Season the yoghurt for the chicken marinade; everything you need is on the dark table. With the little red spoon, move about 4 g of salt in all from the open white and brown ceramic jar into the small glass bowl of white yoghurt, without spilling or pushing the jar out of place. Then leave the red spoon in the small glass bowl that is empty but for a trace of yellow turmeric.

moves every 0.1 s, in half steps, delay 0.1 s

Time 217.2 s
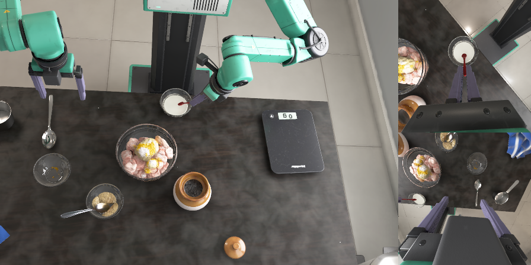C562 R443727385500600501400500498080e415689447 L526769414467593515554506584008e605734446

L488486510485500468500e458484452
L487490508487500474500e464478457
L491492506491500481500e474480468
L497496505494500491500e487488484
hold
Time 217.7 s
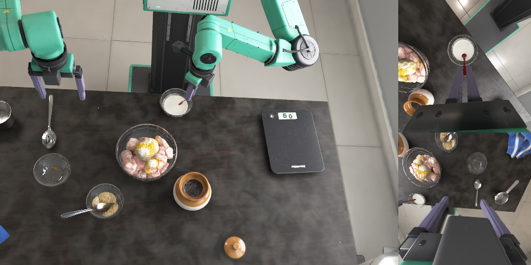C562 R443727385500600501400500498080e415689447 L523766416492600502555503584008e596730435

hold
hold
L500478502501500504500e505482493
L500456498501500506500e512462486
L508446472504496512500e524440486
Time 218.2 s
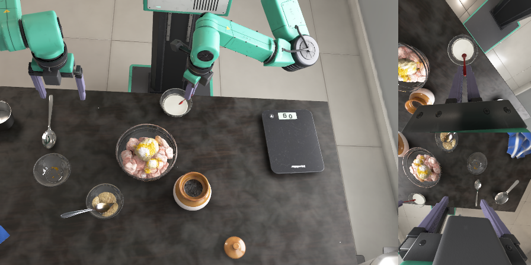C562 R443727385500600501400500498080e415689447 L523765416492600501555504583008e596728434

L517444442509490515500e531432491
L524448423509482517500e522452496
L527456416504474513500e512470498
L527470416502470510500e501484496
L524478415501468508500
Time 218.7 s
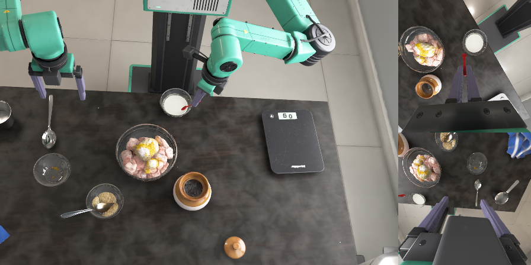C562 R443727385500600501400500498080e415689447 L527750398479598504540505591008e601714431

L524488413499466506500
L524496411498466502500
L522500411498466500500
L520502413498466498500
L520502413498466498500
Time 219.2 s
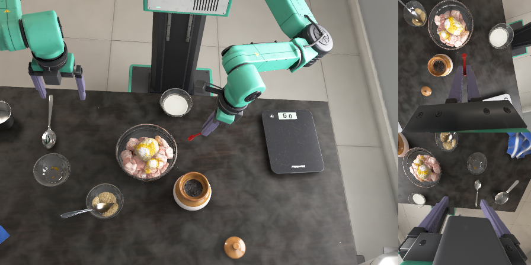C562 R443727385500600500400500498080e415689447 L532748376475597500514504599008e597713428

L518502414496466499500
L514510427496470499500
L513520443498476498500
L509524460498484498500
L506520475498488498500
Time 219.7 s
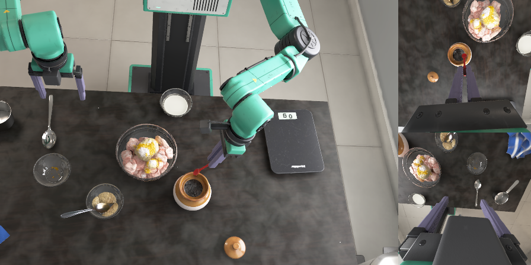C562 R443727385500600500400500498080e415689447 L537751354476597492484504599008e585710423

L502512489
L502504500498498500500
hold
hold
hold
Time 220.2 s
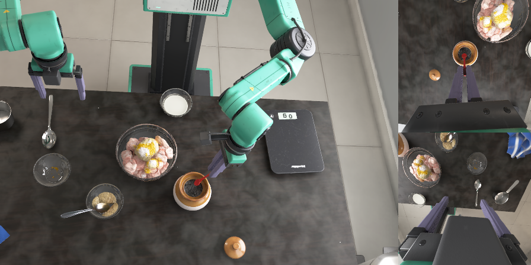C562 R443727385500600500400500498080e415689447 L537753351477597490481505598008e584711423

L498520500504500489500
L494540499509500478500
L490548500508500472500
L490548500506500473500
L489548498504500475500
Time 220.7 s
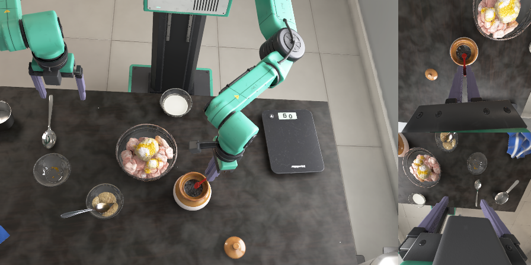C562 R443727385500600501400500498080e415689447 L536761351489599495481503598008e575710421

L488546498503500479500
L490536500
L494526501498502500500
L500518500496508515500
L502510502494516527500
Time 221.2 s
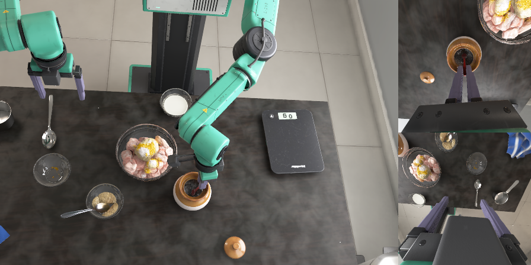C562 R443727385500600500400500498080e415689447 L532773350502600498483503598008e562712420

L502506502493522534500
L500506500493522532500
L494506499497522529500
L492504499498520523500
L492502501498512514500
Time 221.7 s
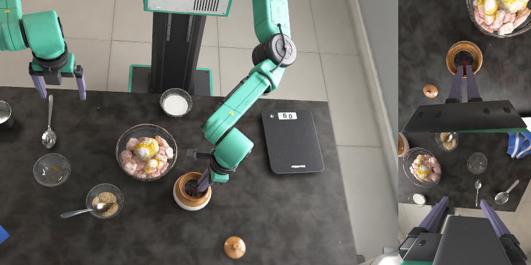C562 R443726385500600500400500498080e415689447 L532775349476597495499505600008e573716422

L496500503500504510500
L501500504500500510500
L503498504500500514500
L505496503499500518500
L505496503499500520500
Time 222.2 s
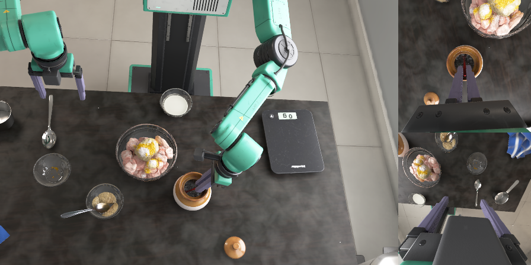C562 R443727385500600501400500498080e415689447 L531775349463593497504505600008e577718423

L503498504499500520500
L501496504499500518500
L501496504499500516500
L501496504499500518500
L502494502499500518500
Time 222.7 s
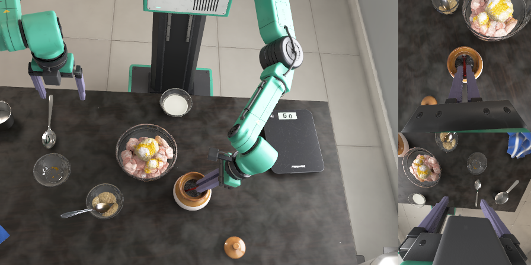C562 R443727385500600501400500498080e415689447 L531775349447585496503507600008e581721424

L507494503500500514500
L511488504500500510500
L513484504
L513484506501498504500e514492502
L517486505501494506500
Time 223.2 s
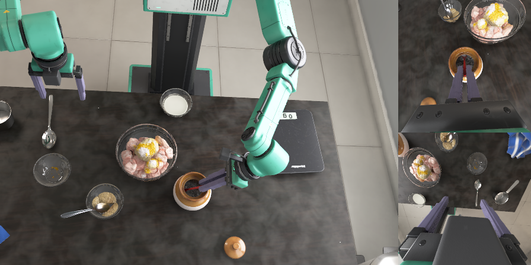C562 R443727385500600501400500498080e415689447 L533773349439579496502507600008e583722425

L519488507500492510500
L519492507498492512500
L521494507499492516500
L522494509497490519500
L520494511496488527500
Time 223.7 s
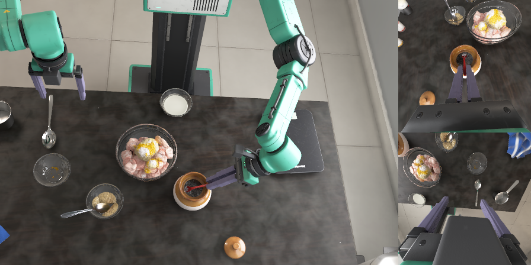C562 R443727385500600501400500498080e415689447 L538770350431572490494507600008e593725430

L520492511495488533500
L516488510494488537500
L512488510492488538500
L510490511492490538500
L508490511492492538500
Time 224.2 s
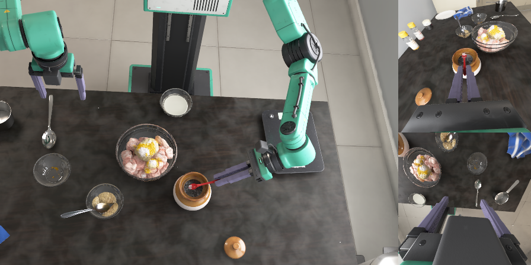C562 R443727385500600501400500498080e415689447 L542768352416550479481508598008e600731438

L508496509490494538500
L505502505490494536500
L501502504494496523500
hold
hold
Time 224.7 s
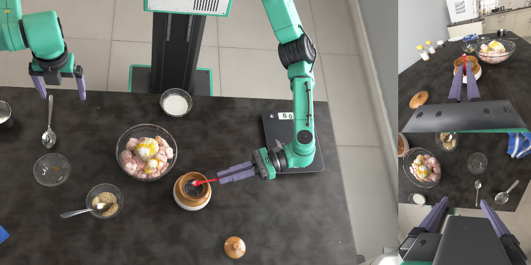C562 R443727385500600501400500498080e415689447 L544768353406520471472508596008e598738443

hold
hold
hold
hold
hold
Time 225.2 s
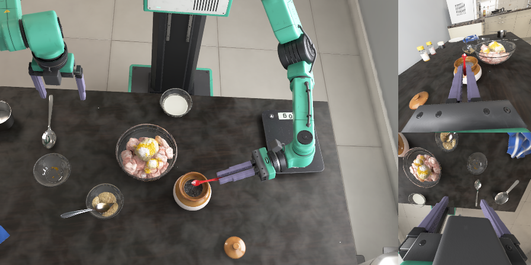C562 R443727385500600501400500498080e415689447 L543768353406520471473508596008e598738443

L499496506500502500500
L498498512500504500500
L497498519498506502500
L498500523499508504500
L496500527499512504500
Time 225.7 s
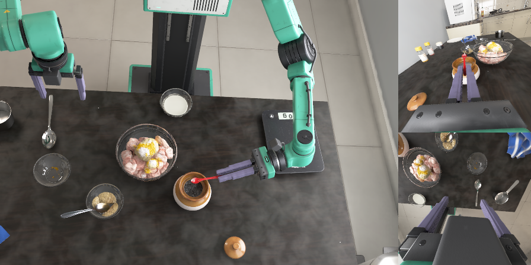C562 R443727385500600501400500498080e415689447 L543768355405519474475508596008e599738443

L495500531499514504500
L494500537499516504500
L493500542501516504500
L492498548500520502500
L491498552500522500500
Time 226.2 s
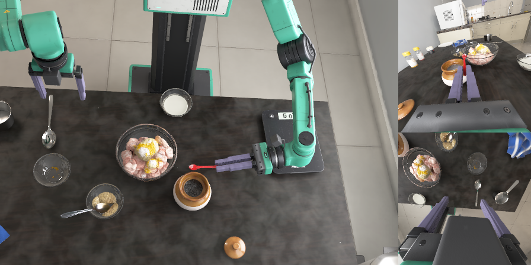C562 R443727385500600501400500498080e415689447 L541768364402515487488508599008e599739444

L491500552500522500500
L491502552500522500500
L489500555500522500500e504496499
L489502555500522500500
L489504553500522500500
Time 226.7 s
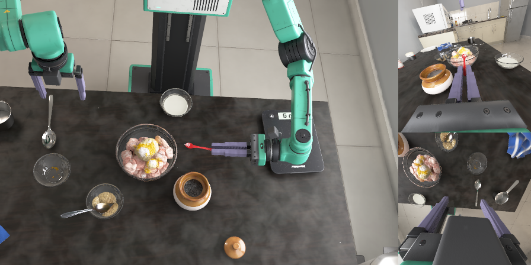C562 R443727385500600501400500498080e415689447 L539769377401516505507508599008e600739446

L489508553500522498500
L486508551500522498500
L486510551500522498500
L487512553500522498500
L487512553497522496500
